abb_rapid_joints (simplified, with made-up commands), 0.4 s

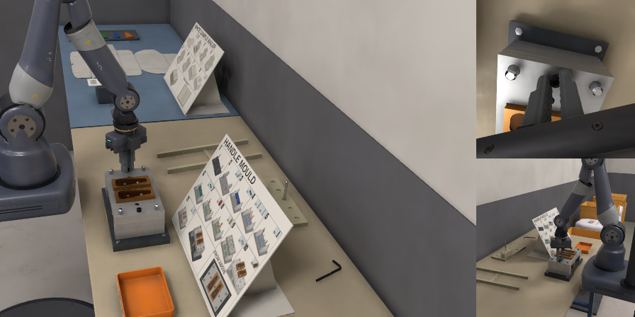R joints -3 26 126 1 29 -116, 326 17 109, 0 0 -100, 87 49 0, 12. Torso joints 595. Base. Camera 159 -1294 899, 32 81 -49, 94 -32 7
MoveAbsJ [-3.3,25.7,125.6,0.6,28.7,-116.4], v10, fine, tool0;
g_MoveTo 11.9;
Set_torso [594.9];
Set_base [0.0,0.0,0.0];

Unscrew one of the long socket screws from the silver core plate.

MoveAbsJ [-3.3,25.8,125.5,0.3,28.7,-163.8], v10, fine, tool0;
g_MoveTo 25.9;
Set_base [0.1,0.1,0.0];
